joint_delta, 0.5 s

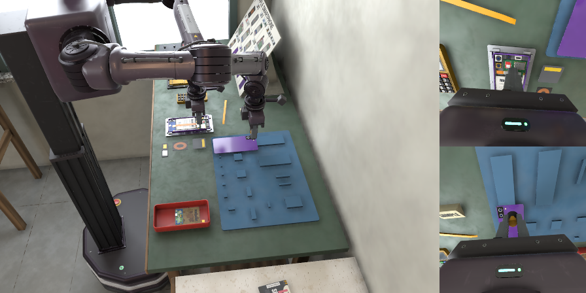R joints 97 25 -125 81 -59 10 -23, 535 -161 71, 0 0 -100, -15 -99 0, 16. L joints 80 11 -110 97 -69 -13 -14, 372 -2 31, 0 0 -100, -16 -99 0, 0. Torso joints 836. Base. Camera 209 -1009 947, 16 67 -72, 97 -26 -2

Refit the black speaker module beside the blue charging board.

R500500500501500500500484 L509497512521482503524501 B500500500
